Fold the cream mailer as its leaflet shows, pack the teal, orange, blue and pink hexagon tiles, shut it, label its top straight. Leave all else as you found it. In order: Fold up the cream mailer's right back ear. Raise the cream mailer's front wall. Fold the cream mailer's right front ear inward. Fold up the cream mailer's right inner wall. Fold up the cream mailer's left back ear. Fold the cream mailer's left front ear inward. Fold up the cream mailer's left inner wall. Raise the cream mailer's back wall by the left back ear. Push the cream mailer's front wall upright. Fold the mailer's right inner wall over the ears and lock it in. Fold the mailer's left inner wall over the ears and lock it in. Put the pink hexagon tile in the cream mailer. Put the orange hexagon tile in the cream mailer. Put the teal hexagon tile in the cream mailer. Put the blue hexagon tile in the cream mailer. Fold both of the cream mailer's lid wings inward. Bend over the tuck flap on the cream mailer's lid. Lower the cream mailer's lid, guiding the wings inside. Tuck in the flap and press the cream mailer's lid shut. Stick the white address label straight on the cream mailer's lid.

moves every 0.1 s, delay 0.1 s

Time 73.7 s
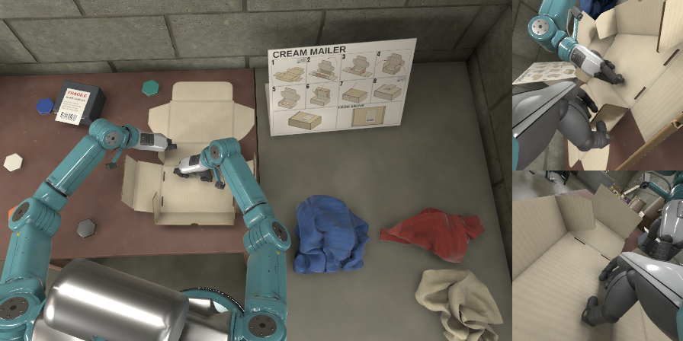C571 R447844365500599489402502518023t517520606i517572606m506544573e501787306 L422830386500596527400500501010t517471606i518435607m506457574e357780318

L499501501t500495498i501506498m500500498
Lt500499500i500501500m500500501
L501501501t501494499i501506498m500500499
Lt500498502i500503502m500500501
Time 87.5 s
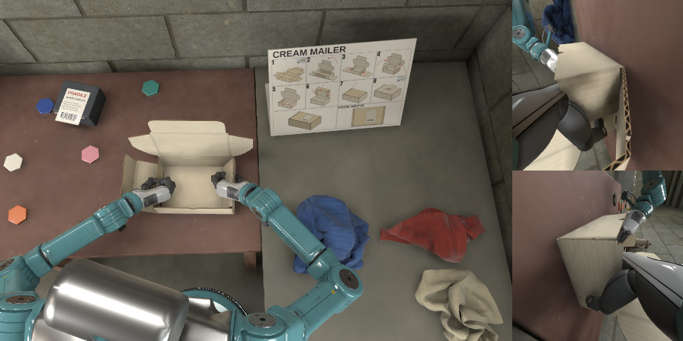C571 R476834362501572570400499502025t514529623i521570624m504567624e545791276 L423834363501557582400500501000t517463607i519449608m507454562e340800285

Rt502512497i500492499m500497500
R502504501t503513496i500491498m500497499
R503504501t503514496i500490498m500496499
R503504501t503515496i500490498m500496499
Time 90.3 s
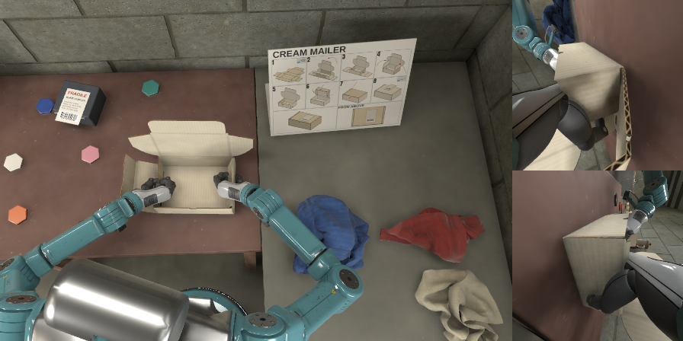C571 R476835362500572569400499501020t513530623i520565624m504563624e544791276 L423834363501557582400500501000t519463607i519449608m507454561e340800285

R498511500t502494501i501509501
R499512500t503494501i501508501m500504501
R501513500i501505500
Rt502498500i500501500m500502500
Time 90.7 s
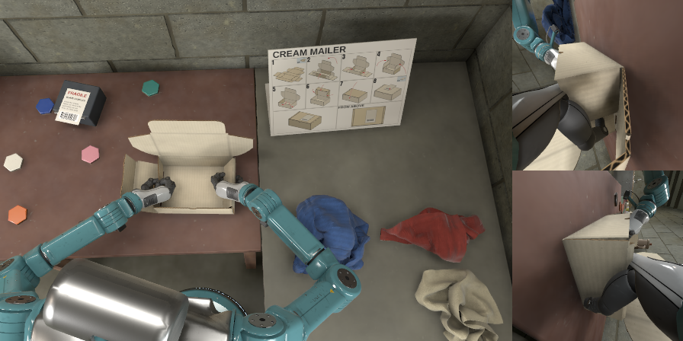C571 R475837362500573568400498501034t515522624i521575625m504569625e543791277 L423834363500557582400500501000t519463607i519449608m507454561e340800285

Rt501500500i500497500m500499500
Rt499501500i500495500
Rt499500500i500495500
Rt500510498i500495499m500498499
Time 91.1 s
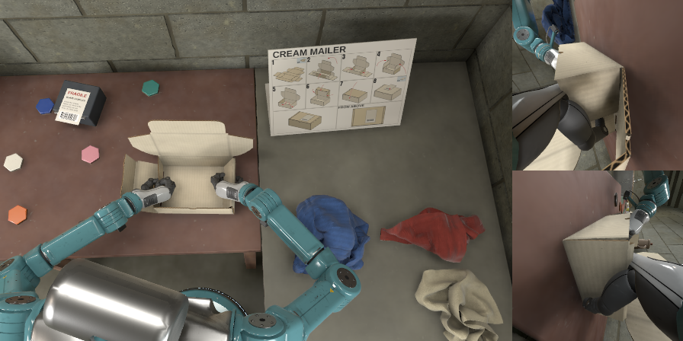C571 R475837362500574568400499501033t515522624i521572626m504568625e543791277 L423834363501557582400500501000t519463607i519449608m507454561e340800285

Rt501521494i499489497m500495498
Rt502527491i499484495m501493497
Rt502527491
R502507500t503527491i500490497m500496499
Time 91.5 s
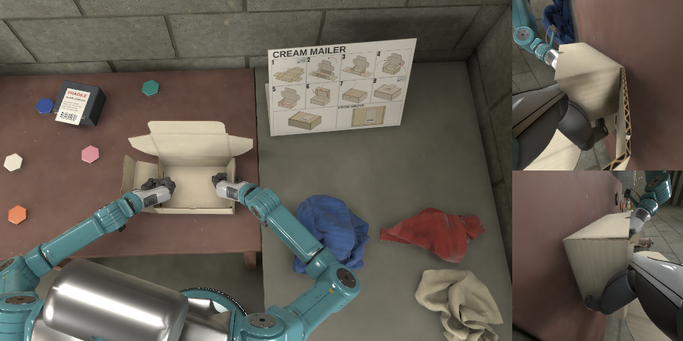C571 R475837362502574567400500503017t516529623i520560622m505562622e543792277 L423834363501557582400500501000t519463607i519449608m507454561e340800285

R503502500t503529489i500490497m500495499
R503499500t503529488i500490497m500494499
R503497499t502528489i500489497m500494500
R503498499i499488496m500495499
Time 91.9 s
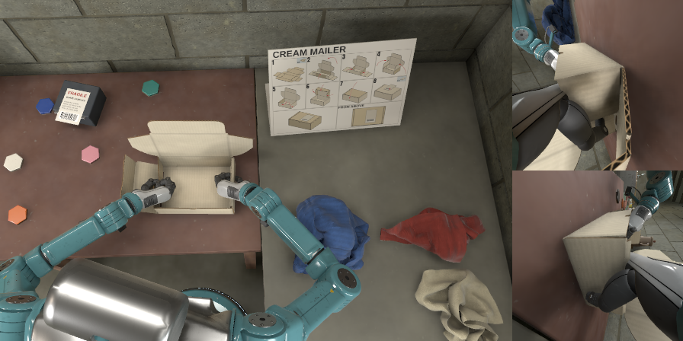C571 R477836362504574567400501504009t517534623i521558622m504558622e543791277 L423834363500557582400500501000t519463607i519449608m507454561e340801285

R502499500t501526489i499487495m500493498
R502500500t501527489i499485494m500492497
Rm500492497
R502500501
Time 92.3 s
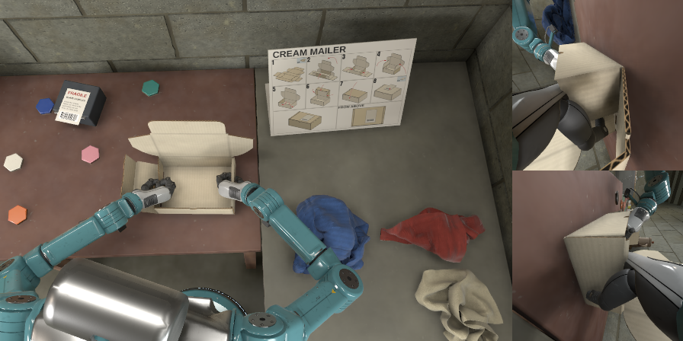C571 R477836362502574568400500503006t517536623i520556623m504557623e545791276 L423834363501557582400500501000t519463607i519449608m507454561e340801285

Rt501527488m501492497
hold
hold
hold
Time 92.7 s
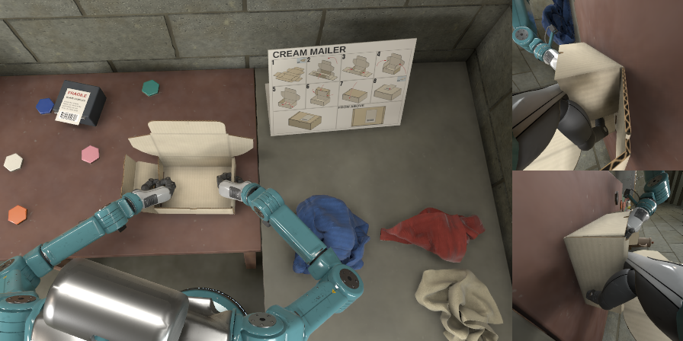C571 R477836362502574568400500503005t517536623i520556623m505556624e545790276 L423834363500557582400500501000t519463607i519449608m507454561e340801285

Lt504482489
R500500501t500514495i500493497m500496498
R499499501t499500500i500501500m499500500
R498499501t500499500m500501500
R497499501t500500499i500501500m500502500
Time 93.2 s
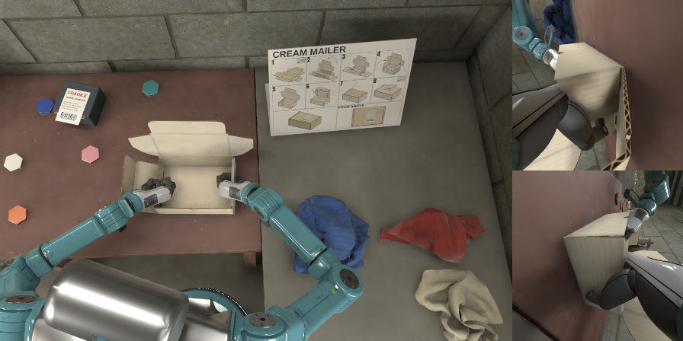C571 R477835362501573568400500502010t518533624i520558623m504557624e545790276 L423834363500557582400500501000t519463607i519449608m507454561e340801285

R497501501502498501500t500500499i500501500m501502500
R497504500t500500499i500502500m500503500
R498507500t498493500i500511501m500510501
R498510500t497493500i500514501
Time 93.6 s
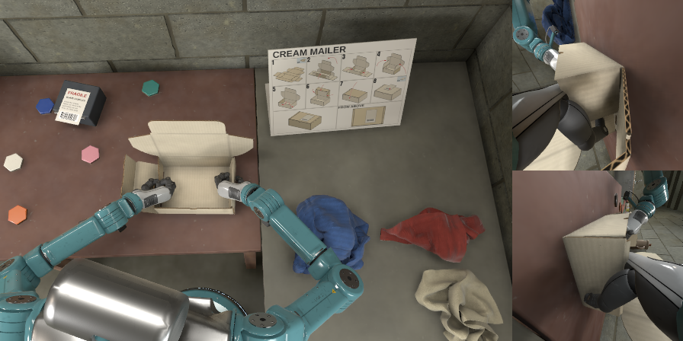C571 R476836362499572569400499501020t517528624i520563624m505562624e545790276 L423834363500557582400500501000t519463607i519449608m507454561e340801285

R499512500t497493500i501514501m499507501
R500512500t498497500i501510500
R501512500t499500500i500502500m499502500
R502512500t500501500m500501500
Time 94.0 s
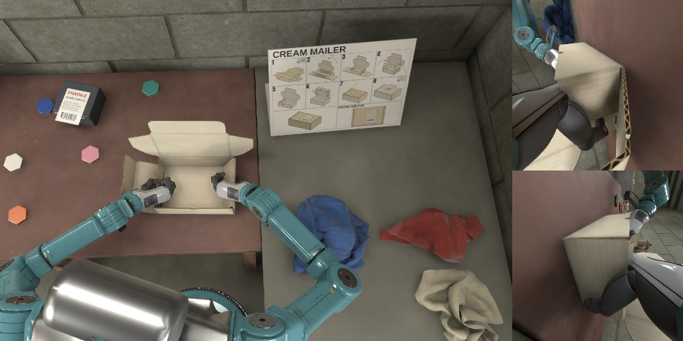C571 R475837362499573568400499501036t515522624i521577625m504570625e544791277 L423834363500557582400500500000t519463607i519449608m507454561e340801285

Ri500492501
Rt501505500i500499501m500498500
Rt502515497i500494499m500495499
Rt503526492i500487496m500491497
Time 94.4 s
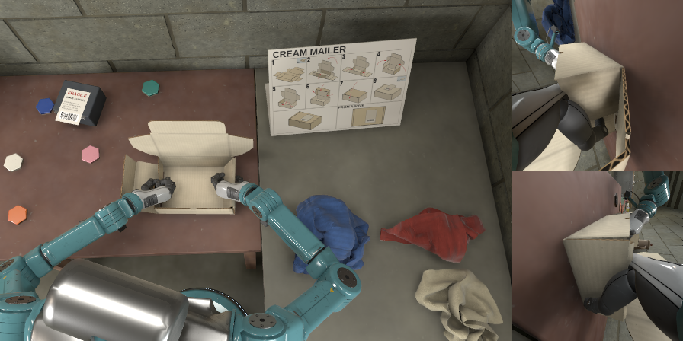C571 R475837362500574568400499501032t515524624i521573626m504569625e544791277 L423834363500557582400500500000t519463607i519449608m507454561e340801285

R502508500t503530489i499484495m500490496
R503505500
R503501499t503530489i500490498m500493499
R503498499t502529489
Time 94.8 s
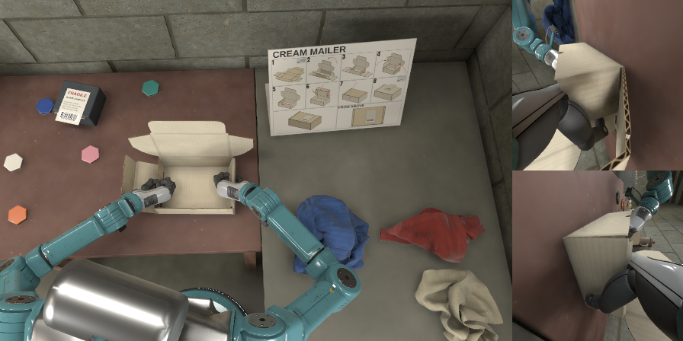C571 R476837363503574567400501503013t516532623i520560622m504559622e543791277 L423834363501557582400500501000t519463607i519449608m507454561e340801285

R502498499t502527489i500493498m501494499
R501500499t501526489i500492497m501492498
Ri499491497m500491497
R501501499t501526489i499491497m500491497
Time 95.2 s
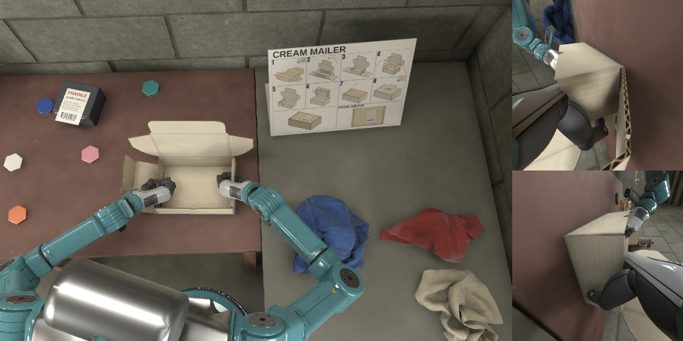C571 R478836363502573568400500502004t517537623i521556622m504557623e545790276 L423834363501557582400500501000t519463607i519449608m507454561e340801285

Rt501527488m500491496
Ri500491497m501490496 Lt503482489
Rt500526488
hold
Rm500490495
R500504500t500524489i500493497m500491495
R500507500503497502500t499523490
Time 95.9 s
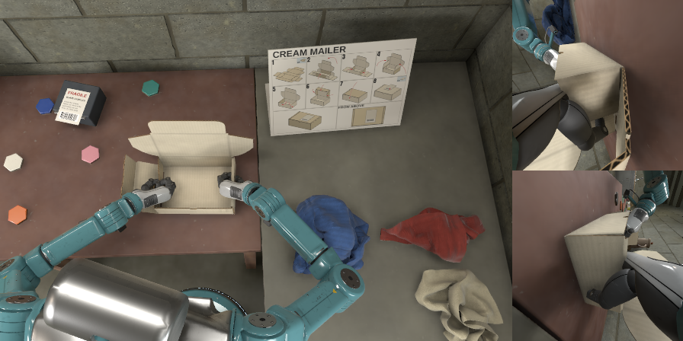C571 R478835362501573568400500502004t517538623i521556623m505556624e545790276 L423834363500557582400500501000t519463607i519449608m507454561e340801285

R501509499504497503500t499522491i500495498m500492496
R501511499t499521491
R501512499503497501500t501522491m500495498
R501513499t501521491
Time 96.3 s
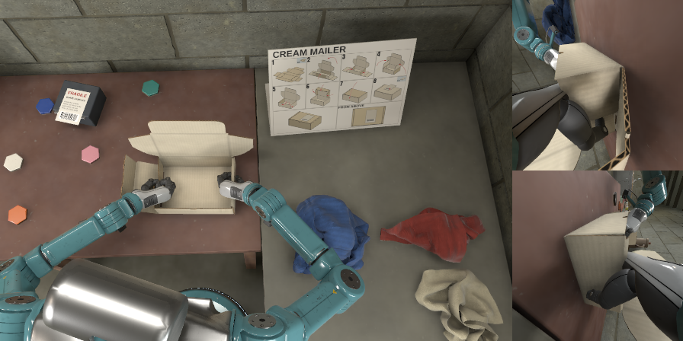C571 R478835362500573568400498502004t517537623i521556622m504556624e545790276 L423834363500557582400500500000t519463607i519449608m507454561e340801285

R500513499t500511496i500498499m500497499
R499513499t500499500i500499500m500499500
R498514499i500501500m500501500
R498515499t500499500i500502500m500502500
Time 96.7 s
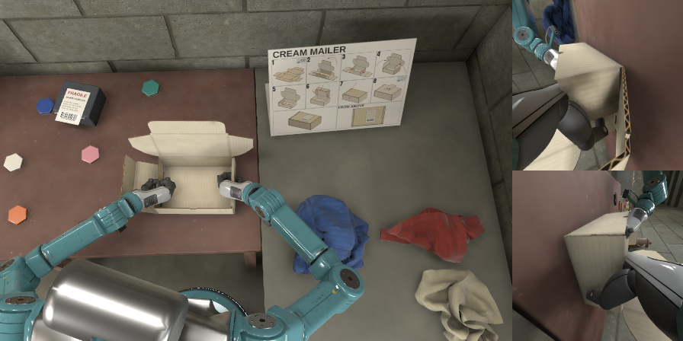C571 R477836363500573568400498502007t517534624i521556622m504556624e545790277 L423834363500557582400500500000t519463607i519449608m507454561e340801285

R499511499t500500499i500503500m500503500
R500506499t501501499i500503500m500503500
R501501499t500494500i500510502m500509501
R501497499t499493500i500510503m500509501
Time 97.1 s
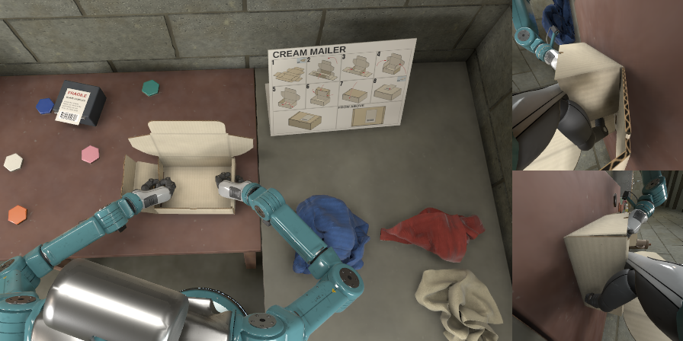C571 R476836362499573568400498500015t517530624i521560622m504560624e545790277 L423834363500557582400500500000t519463607i519449608m507454561e340801285

Ri500508502m500507501
R500503501t499498500i500504501
R500508501i500503500
R500512500m500501500
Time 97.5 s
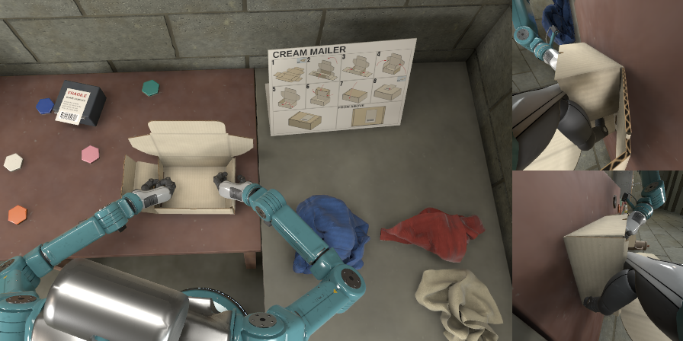C571 R476835362498571570400497499030t515524624i521571625m504568625e546790276 L423834363500557582400500501000t519463607i519449608m507454561e340801285

R501515500i500501500
R502516500
R503516500
R504515500i500499500
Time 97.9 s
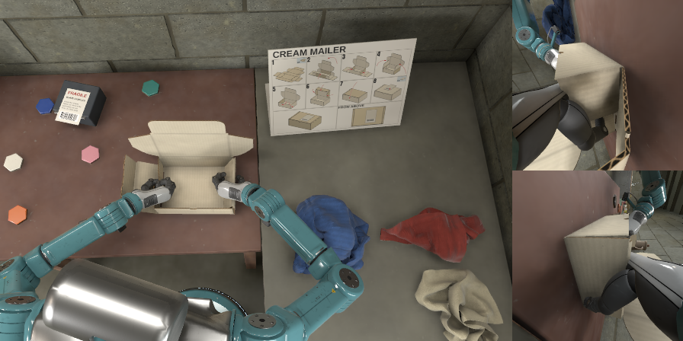C571 R476836362498572569400497500032t515524624i521573625m504569625e545790277 L423834363500557582400500500000t519463607i519449608m507454561e340801285

hold
Ri500498500
R503511500 Lt502483489i504516486
R501507500i500498500
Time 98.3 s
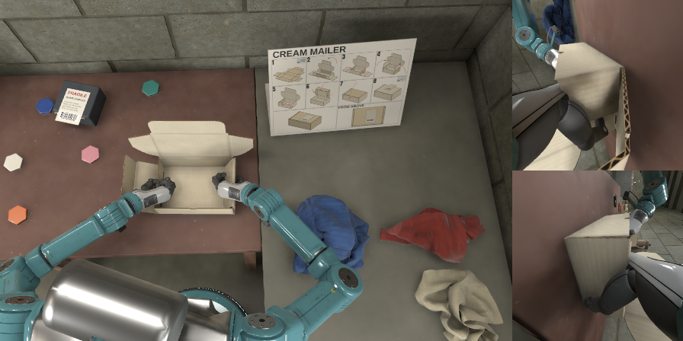C571 R476837362498573568400498500031t515524624i521572625m504569625e544790277 L423834363500557582400500500000t519463607i519449608m507454561e340801285

R500505500i500498500
Ri500498500
R501505500i500498500
hold
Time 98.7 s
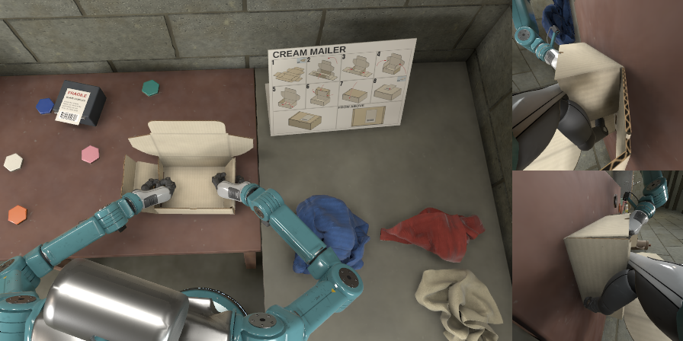C571 R476836362498573569400498500031t515524624i521571626m504569625e545790277 L423834363500557582400500500000t519463607i519449608m507454561e340801285

hold
hold
R502504500t500504500m500495500
R502503500
R503502500t500504500m500495500
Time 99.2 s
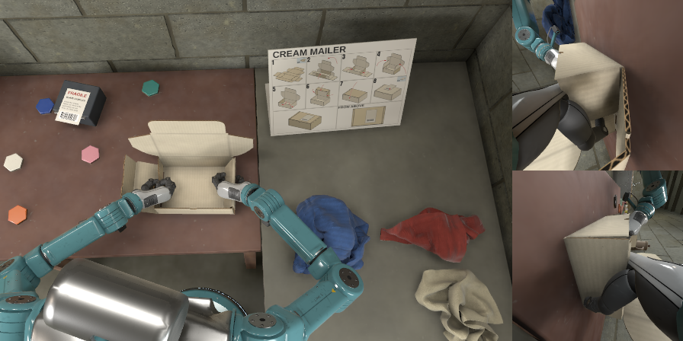C571 R476836362498572569400498499028t515526624i521571626m504567625e545790277 L423834363500557582400500500000t519463607i519449608m507454561e340801285

R504501500t500503499i500496499m500499499
R504500501t501512497i500490498m500496498
R505501501t501520494i499486496m500493497
R505501500t501521493i499486496
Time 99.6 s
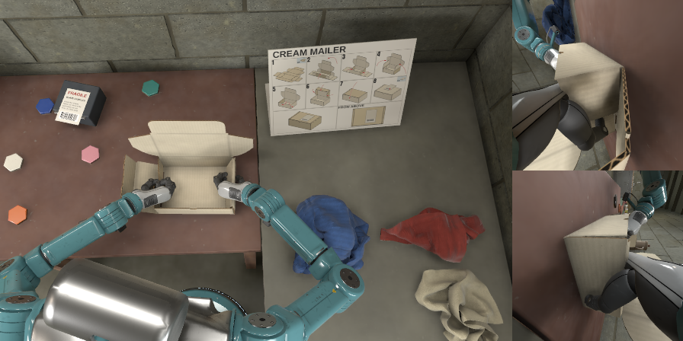C571 R477835362498572570400498500018t516531623i521565625m504563624e546789276 L423834363500557582400500500000t519463607i519449608m507454561e340801285

R504502500t501520493i499489497m500494498
Rm500495499
R500504499t500517493
R500506499t500518493i500493498m500496499
